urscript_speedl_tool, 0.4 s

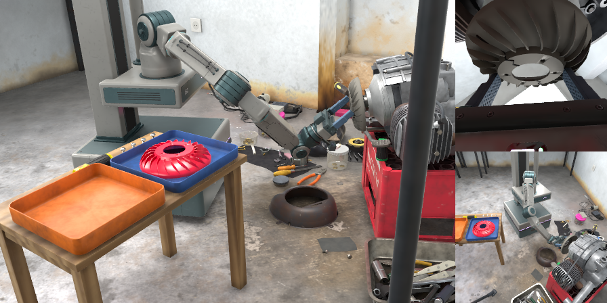R 369 558 1527, 70 -69 -17, 11 -13 99, 96. Base. Camera 952, -2 42 91, 100 6 0

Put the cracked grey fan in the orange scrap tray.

speedl(in_tool([-0.204, -0.122, -0.113, 0.22, 0.70, 0.16]), a=5)
rq_move(56)
set_base([0.000, 0.000, 0.000])
